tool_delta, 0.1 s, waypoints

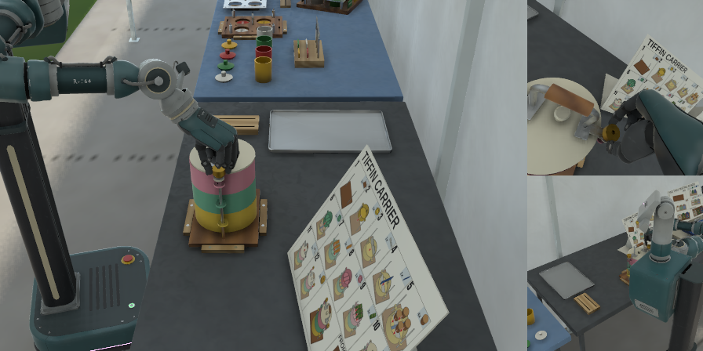R -98 668 977, 0 100 0, 98 0 -18, 11, tips 9 28 125, 19 63 126, 6 45 69, -10 42 61, -21 41 56. Base. Camera 867, -1 58 82, 100 1 0

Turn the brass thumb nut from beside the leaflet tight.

R500500500500501502489t508507498i497495498m500500500r500500500l500500499 B501500500
